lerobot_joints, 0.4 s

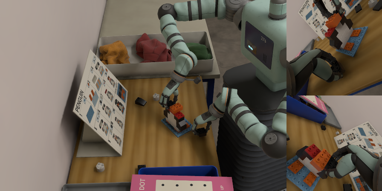R joints 83 46 -88 117 63 -81 112, 460 -52 110, 0 0 -100, 97 24 0, 30, tips 12 16 104, 20 58 105, 5 58 105. L joints 53 45 -78 128 48 -103 120, 373 83 37, 0 0 -100, -99 14 0, 26, tips 13 -19 104, 20 -57 105, 6 -57 105. Torso joints 266. Base. Camera 857 950 1083, -21 -73 -65, -94 33 -7
{"right_j1.pos": 82.9, "right_j2.pos": 46.3, "right_j3.pos": -88.5, "right_j4.pos": 117.2, "right_j5.pos": 62.6, "right_j6.pos": -81.1, "right_j7.pos": 111.8, "right_grip.pos": 37, "right_thumb_x.pos": 12.0, "right_thumb_y.pos": 15.8, "right_thumb_z.pos": 104.4, "right_index_x.pos": 19.6, "right_index_y.pos": 58.5, "right_index_z.pos": 105.3, "right_middle_x.pos": 4.8, "right_middle_y.pos": 58.5, "right_middle_z.pos": 104.6, "left_j1.pos": 52.9, "left_j2.pos": 44.5, "left_j3.pos": -77.8, "left_j4.pos": 128.4, "left_j5.pos": 48.3, "left_j6.pos": -103.2, "left_j7.pos": 120.0, "left_grip.pos": 32, "left_thumb_x.pos": 12.6, "left_thumb_y.pos": -18.7, "left_thumb_z.pos": 104.3, "left_index_x.pos": 19.6, "left_index_y.pos": -57.3, "left_index_z.pos": 105.2, "left_middle_x.pos": 5.9, "left_middle_y.pos": -57.2, "left_middle_z.pos": 105.2, "t1.pos": 266.3, "forward.pos": 0.0, "left.pos": 0.0, "turn_left.pos": 0.0}

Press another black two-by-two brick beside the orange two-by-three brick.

{"right_j1.pos": 85.9, "right_j2.pos": 49.8, "right_j3.pos": -87.0, "right_j4.pos": 119.7, "right_j5.pos": 66.6, "right_j6.pos": -79.5, "right_j7.pos": 107.5, "right_grip.pos": 66, "right_thumb_x.pos": 13.0, "right_thumb_y.pos": 5.3, "right_thumb_z.pos": 104.4, "right_index_x.pos": 19.6, "right_index_y.pos": 72.0, "right_index_z.pos": 105.4, "right_middle_x.pos": 4.9, "right_middle_y.pos": 72.3, "right_middle_z.pos": 104.7, "left_j1.pos": 62.2, "left_j2.pos": 41.9, "left_j3.pos": -69.7, "left_j4.pos": 133.3, "left_j5.pos": 74.2, "left_j6.pos": -126.2, "left_j7.pos": 138.9, "left_grip.pos": 14, "left_thumb_x.pos": 14.8, "left_thumb_y.pos": -43.3, "left_thumb_z.pos": 96.3, "left_index_x.pos": 18.1, "left_index_y.pos": -44.3, "left_index_z.pos": 101.2, "left_middle_x.pos": 5.2, "left_middle_y.pos": -45.2, "left_middle_z.pos": 100.0, "t1.pos": 266.1, "forward.pos": 0.0, "left.pos": 0.1, "turn_left.pos": 0.0}
